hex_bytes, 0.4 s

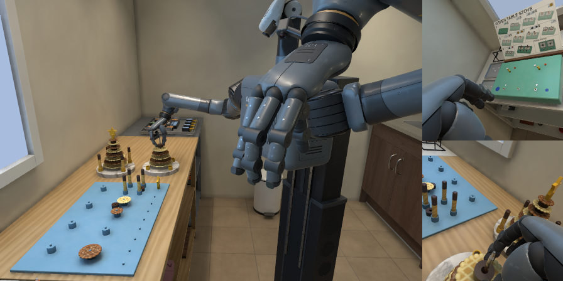R -264 457 1384, 18 95 -27, -90 4 -43, 12, tips 17 26 123, 25 64 124, 6 45 63, -14 43 56. L 83 120 325, 0 100 0, 73 0 69, 96, tips 17 13 122, 29 -106 123, 6 -107 125, -18 -107 121. Base. Camera 596, 0 30 95, 100 -1 0

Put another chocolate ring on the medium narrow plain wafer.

7DE80685B8047F6802FFF800800800800800800800800800800800800800800800800800800000800800800800800800800800800800800800800800800
